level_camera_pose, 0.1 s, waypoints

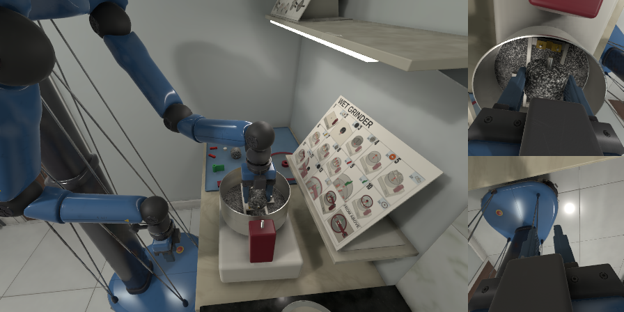R -236 684 385, -1 100 0, 8 0 -100, 26. L 54 509 467, -1 100 -1, -100 -1 -5, 59. Base. Camera 758, -2 59 80, 100 4 0
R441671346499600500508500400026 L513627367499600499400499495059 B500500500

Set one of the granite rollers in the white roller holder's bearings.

R441671347 L513636367499600499400499495049
